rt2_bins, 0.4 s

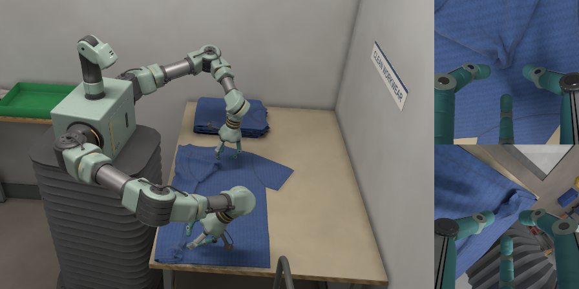R 435 -234 872, -59 -11 -80, -75 -30 59, 36, tips 0 -26 147, 23 13 146, -23 13 146. L 437 248 876, -17 -3 -98, -50 86 6, 46, tips 0 31 146, 27 -16 146, -27 -16 147. Base. Camera 680 -1142 1936, -16 80 -58, 97 22 4

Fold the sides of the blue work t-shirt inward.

0 150 138 136 144 96 154 191 128 128 128 128 128 128 128 128 128 147 131 134 130 120 134 172 128 128 128 128 128 128 128 128 128 128 128 128
